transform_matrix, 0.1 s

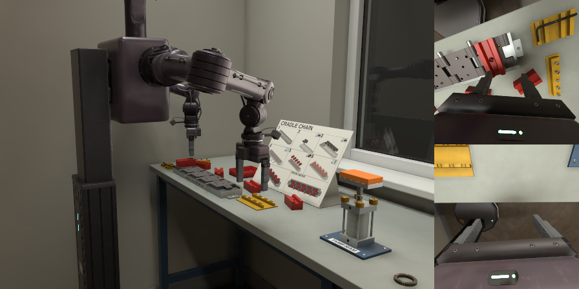R 283 -369 138, -1 0 -100, 7 -100 0, 110. L 423 346 99, -1 0 -100, 40 92 0, 60. Base. Camera -405 -1378 471, 48 86 -17, 87 -49 0
right matrix: 0.997 0.071 -0.008 0.283 0.071 -0.997 -0.001 -0.369 -0.008 0.000 -1.000 0.138; gripper: 0.110
left matrix: -0.917 0.399 -0.005 0.423 0.399 0.917 -0.001 0.346 0.004 -0.003 -1.000 0.099; gripper: 0.060
base: 0.000 0.000 0.000

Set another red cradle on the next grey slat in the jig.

left matrix: -0.771 0.636 -0.006 0.451 0.636 0.771 0.001 0.362 0.005 -0.003 -1.000 0.099
